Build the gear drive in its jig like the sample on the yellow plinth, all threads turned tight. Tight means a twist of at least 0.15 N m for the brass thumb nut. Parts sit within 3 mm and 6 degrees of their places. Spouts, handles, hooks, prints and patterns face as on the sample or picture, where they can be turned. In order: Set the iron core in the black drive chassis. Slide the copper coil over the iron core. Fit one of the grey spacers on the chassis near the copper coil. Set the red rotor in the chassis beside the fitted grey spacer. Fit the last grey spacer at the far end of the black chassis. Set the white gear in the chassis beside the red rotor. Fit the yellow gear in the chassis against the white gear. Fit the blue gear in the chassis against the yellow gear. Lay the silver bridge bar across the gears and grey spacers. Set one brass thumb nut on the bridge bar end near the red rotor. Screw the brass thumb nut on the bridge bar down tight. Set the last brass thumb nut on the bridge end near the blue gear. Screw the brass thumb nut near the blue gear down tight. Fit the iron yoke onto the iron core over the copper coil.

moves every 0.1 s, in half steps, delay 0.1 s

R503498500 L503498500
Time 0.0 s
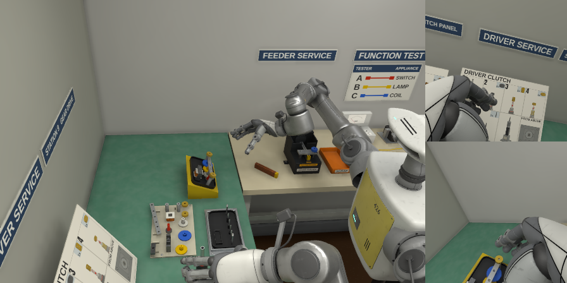C534 R530686522425560472469505595104t509490633i525612635m507613635r489613631e612665587 L503661373468567567591503541103t509510633i525388635m507387635r489387631e583684291

R503496500 L503496500
R503490500e497494500 L502490499e498492501
R502480499e496486501 L502480499e498484501
R502470499e497474500 L503470500e498474501
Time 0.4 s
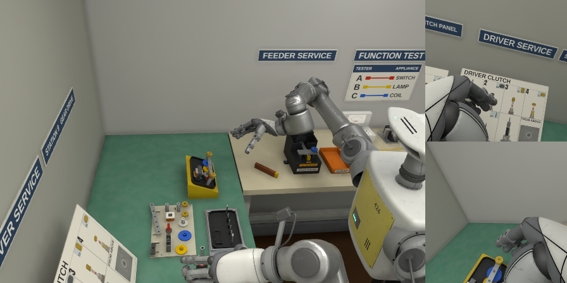C534 R530684522425560472469505595104t509490633i525612635m507613635r489613631e611663587 L503659373468567567591503541103t509510633i525388635m507387635r489387631e583682291

R503462500e497470500 L503462500e496466501
R503452500e497462500 L503452500e496458501
R503452500e497460500 L503450500e496456501
R503456500e497464500 L503456500e497460503
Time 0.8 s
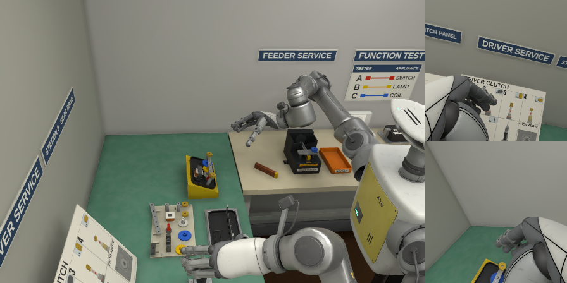C534 R531675522425560472469505595104t509490633i525612635m507613635r489613631e611655587 L503650373468567567591503541103t509510633i525388635m507387635r489387631e583673291

R501460502e497466500 L502460499e498464501
R501456502e497460500 L502456499e498460501
R503456500e497458500 L503454500e498458501
R503452500e497456500 L504450499e498454501
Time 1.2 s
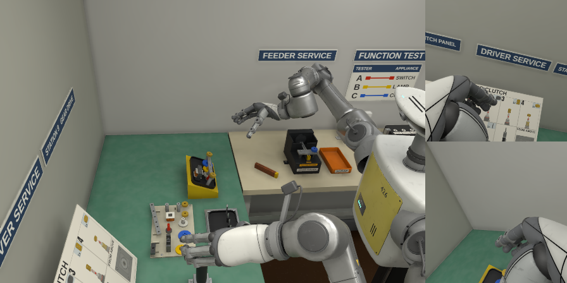C534 R530666522425560472469505595104t509490633i525612635m507613635r489613631e612646587 L503641373468567567591503541103t509510633i525388635m507387635r489387631e582665292

R503452500e497456500 L503452500e498454501
R502450499e497454500 L503452500e498454501
R502456499e496460498 L503456500e498458501
R503462500e497468500 L503462500e498466501
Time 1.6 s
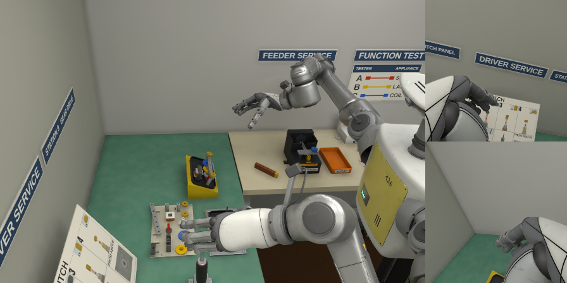C534 R530656522425560472469505595104t509490633i525612635m507613635r489613631e611637587 L503631373468567567591503541103t509510633i525388635m507387635r489387631e583655291

R503462500e497466500 L503462500e498466501
R503460500e497464500 L503460500e498464501
R503460500e497464500 L502460499e498464501
R503460500e497464500 L502460499e498464501
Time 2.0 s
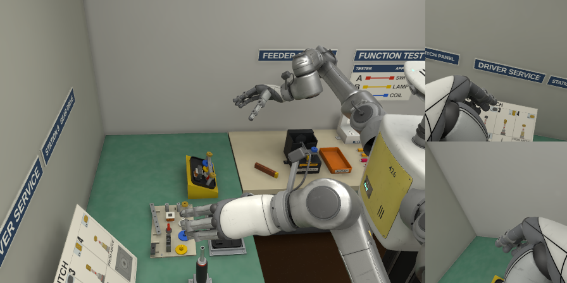C534 R530647522425560472469505595104t509490633i525612635m507613635r489613631e612629587 L503623373468567567591503541103t509510633i525388635m507387635r489387631e582647291

R503460500e497464500 L503460500e498462501
R503458500e497464500 L504458499e498460501
R503460500e497464500 L504458499e498462501
R503458500e497462500 L503458500e497462503
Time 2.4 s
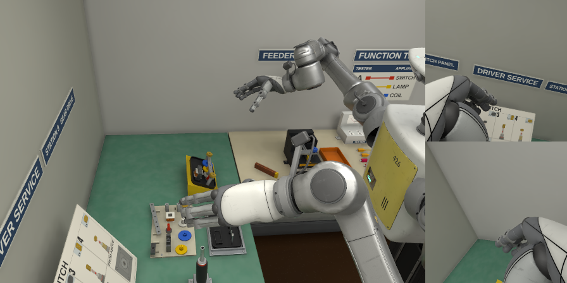C534 R530640522425560472469505595104t509490633i525612635m507613635r489613631e612621587 L503615373468567567591503541103t509510633i525388635m507387635r489387631e583639291

R503458500e497462500 L503458500e497462503
R503458500e497462500 L503458500e498460501
R503458500e496462501 L503458500e498460501
R503454500e494460500 L503454500e498458501
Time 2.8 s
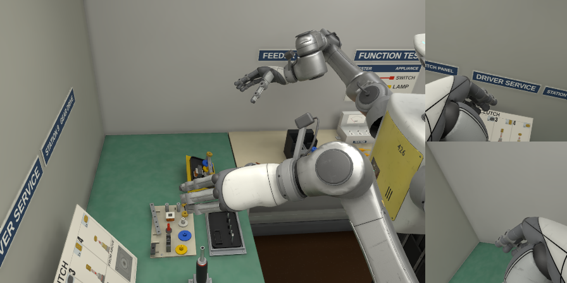C534 R530632522425560472469505595104t509490633i525612635m507613635r489613631e612612587 L503607373468567567591503541103t509510633i525388635m507387635r489387631e583630291

R503452500e496458498 L503452500e497456503
R503454500e497458500 L503454500e498458501
R503462500e497462500 L502462499e500462500
R503472500e497468500 L503470497e503470500
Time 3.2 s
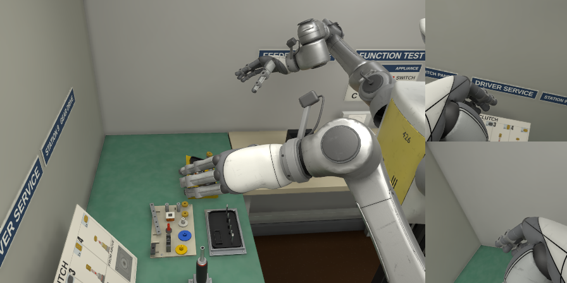C534 R530623522425560472469505595104t509490633i525612635m507613635r489613631e612603587 L503598373468567567591503541103t509510633i525388635m507387635r489387631e583621291

R503482500e497480500 L504482499e500482500
R503490500 L503490500
hold
hold
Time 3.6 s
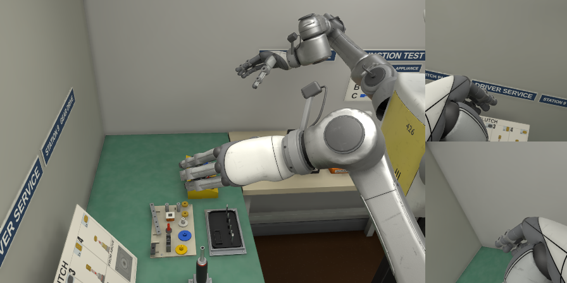C534 R530621522425560472469505595104t509490633i525612635m507613635r489613631e612600588 L503596373468567567591503541103t509510633i525388635m507387635r489387631e583618291

hold
hold
L504498499
Ri499500500m500495500r500499500
Ri496500500m499469495r499481501
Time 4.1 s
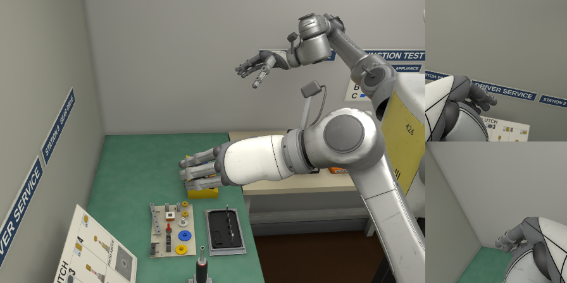C534 R530621522425560472469505595104t509490633i525612635m507612635r489613631e612600587 L503596373468567567591503541103t509510633i525388635m507387635r489387631e583619291

Ri494500500m499443473r499449488
Ri493500499m500445454r500434456
Rm501469453r501455445
Rm501491477r502483458
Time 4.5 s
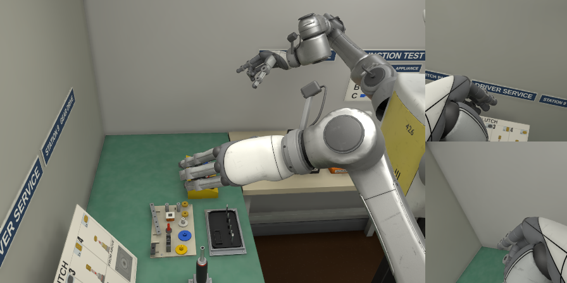C534 R530621522425560472469505595072t509490633i517609635m506549591r488544592e612600587 L503596373468567567591503541103t509510633i525388635m507387635r489387631e583619291

Rm501497492r501499481
Rm500499496r501500493
Rr500500496
R502500496499498498500
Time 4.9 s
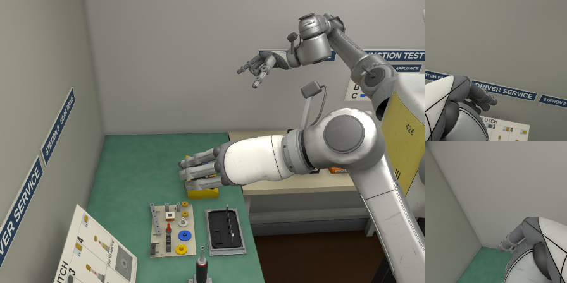C534 R530621522425560472469505595071t509490633i517608636m507547581r489543572e612600587 L503596373468567567591503541103t509510633i525388635m507387635r489387631e583619291

R500508487495496497500
R499520474486492493500e487512498
R498532460477488488500e487520500
R499540443469482485500e486524499
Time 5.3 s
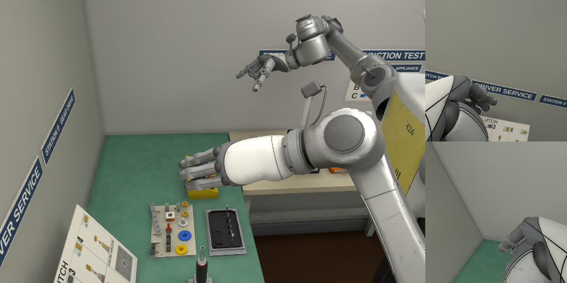C534 R530626515431561460464519591071t509490633i517608636m507547581r489543571e610602587 L503596373468567567591503541103t509510633i525388635m507387635r489387631e583618291

R502548428459480480500e480534498
R506550414448478476500e478544495
R510546400437478472500e478550495
R514536389429478468500e478552495
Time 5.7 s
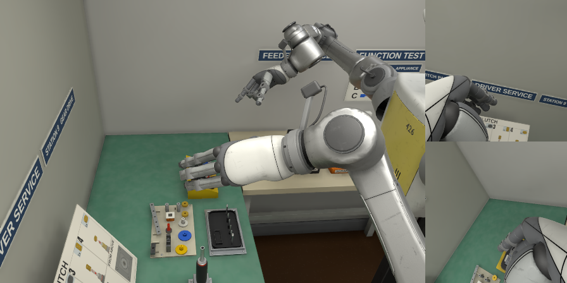C534 R531635498447552434458552575071t509490633i517608636m507547581r489543571e605611587 L503596373468567567591503541103t509510633i525388635m507387635r489387631e583618291

R516522382418480465500e477560491
R514504383410486461500e476566487
R505486391401494458500e478574487
R490466404395502453500e478580480
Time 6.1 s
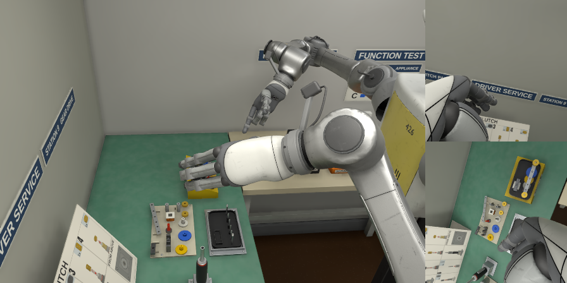C534 R533635473463513408473593524071t509490633i517608636m507547581r489543571e600623584 L503595373468567567591503541103t509510633i525388635m507387635r489387631e583618291

R468458425388512448500e481586477
R442456452386522442500e483590470
R415468483386534436500e486592468
R394486511391542430500e487592463
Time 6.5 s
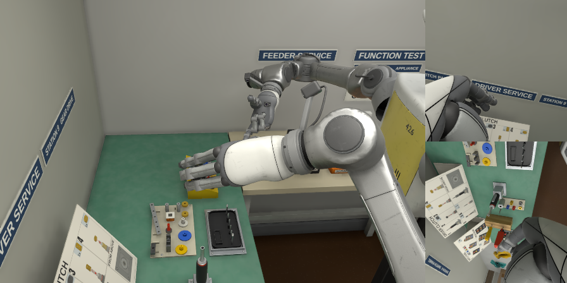C534 R521624462444462427509585448071t509490633i517608636m507547581r489543571e595640579 L503595373468567567591503541103t509510633i525388635m507387635r489387631e583618291

R385514529393548423500e488590461
R386542539395550416500e485584455
R397568540397552409500e484576453
R418588533400550406500e480564451
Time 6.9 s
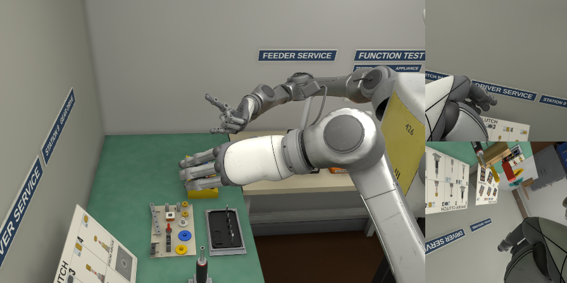C534 R495632471405473482514516402071t509490633i517608636m507547581r489543571e592656571 L503596373468567567591503541103t509510633i525388635m507387635r489387631e583618291

R442606518403548404500e476552453
R466612503406544407500e470542452
R488616486411544407500e466534453
R511620475420544411500e466530453
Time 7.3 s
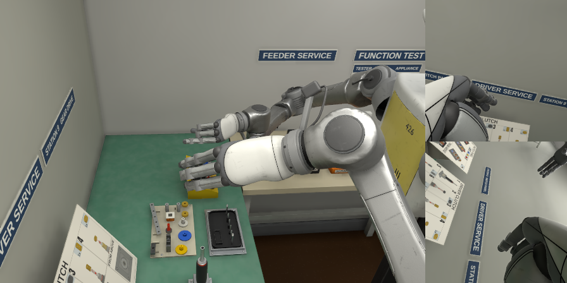C534 R486658474408538510472454415071t509490633i517608636m507547581r489543571e587665561 L503596372468567567591503541103t509510633i525388635m507387635r489387631e583618291

R528618468431544415500e467524455
R544612465441544421500e468520456
R555604466454542427500e471516459
R562592468466540435500e473512462
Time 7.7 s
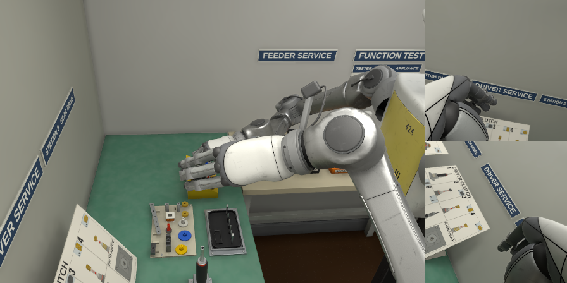C534 R495684466447585504424455454071t509490633i517608636m507547581r489543571e581670553 L503596372468567567591503541103t509510633i525388635m507387635r489387631e583618291

R565580471475538443500e473510465
R563568476483534452500e476508468
R558554482489528459500e480506473
R549540487494522468500e483504477
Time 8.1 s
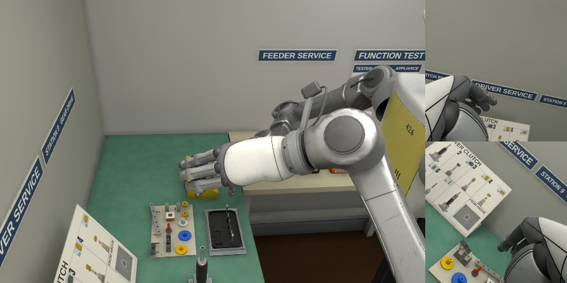C534 R509699461481598500404481480071t509490633i517608636m507547581r489543571e577672547 L503596372468567567591503541103t509510633i525388635m507387635r489387631e583618291

R540530492498518476500e487502482
R530520495500514482500e490502485
R520510499501508489500e492500491
hold
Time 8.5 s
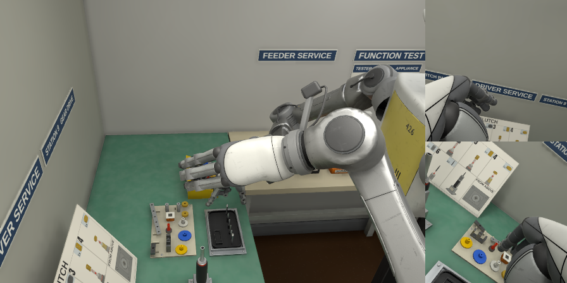C534 R516705459494600500401494491071t509490633i517608636m507547581r489543571e576673544 L503596372468567567591503541103t509510633i525388635m507387635r489387631e583618291

hold
R501498502
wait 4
R503496503
hold
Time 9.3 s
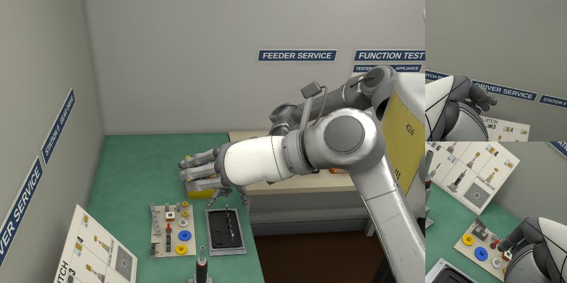C534 R516704459495600500401495490071t509490633i517608636m507547581r489543571e576673544 L503596372468567567591503541103t509510633i525388635m507387635r489387631e583618291

hold
hold
R492504499t501505501i499500500
R478508495t501509501i499496500
R465512490t502511501i500493500
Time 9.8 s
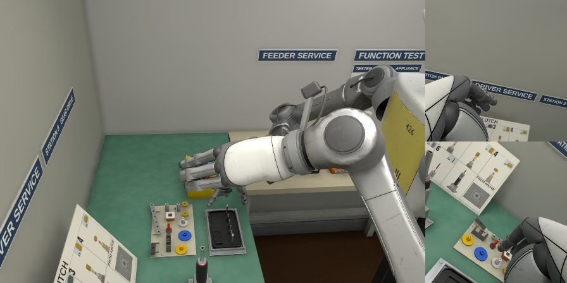C534 R514705459495600500401495490065t509495634i516606636m507547581r489543571e575673543 L503596372468567567591503541103t509510633i525388635m507387635r489387631e583618291

R460512490t502510500i501491500
R457514489t501510500i500491500
R457514489498500501500t502509500i500491500
R458514488t502510500i500491500e479494481
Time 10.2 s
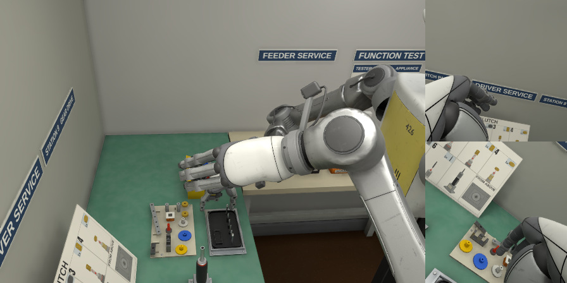C534 R506708456495600500401495490049t511506634i516596636m507547581r489543571e571673538 L503596372468567567591503541103t509510633i525388635m507387635r489387631e583618291

R458514491t502510500i500491500
R457512489t502509500i500491500
R457512489t502509500i500490499
R458514488t501508500i500490499
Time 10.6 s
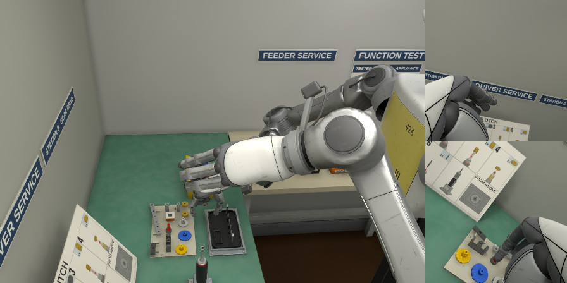C534 R495712453495600500401495490029t513519634i516582636m507547581r489543571e567671534 L503596372468567567591503541103t509510633i525388635m507387635r489387631e583618291

R458514488t501507500i500489500
R457512489498500501500t501508500i500496500
R458514491t501503500i500496500
R457514489t501503500i500497500e480492470
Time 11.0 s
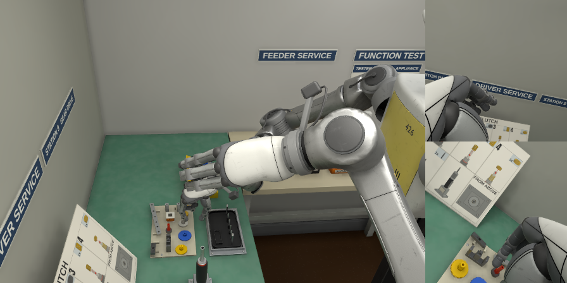C534 R487715451495600499401495490017t515527634i517574636m507547580r489543571e563671528 L503596372468567567591503541103t509510633i525388635m507387635r489387631e583618291

R457514489t500503499i500495499e479490468
R456516488t501517495i502482495m500500497r500500498e479492466
R454520489t500502500i499499500m500501500r500500501e481494461
R456524488t500507498i501493498m500500499r500500499e482496460
